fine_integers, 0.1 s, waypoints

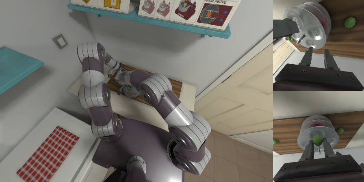R 409 212 165, 41 0 -91, 0 100 0, 32. L 502 267 179, 25 -52 -82, 62 74 -28, 40. Base. Head 18 57. Camera 9 24 770, 51 16 -84, 30 -95 0
40917,21199,16522,41,27158,-1,3235,50188,26675,17869,8059,25289,-6074,3960,0,0,0,3070,9997

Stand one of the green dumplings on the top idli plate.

40823,21220,15226,195,27145,63,3156,50167,26643,17841,7867,25340,-6015,3960,8,2,-2,3037,9996
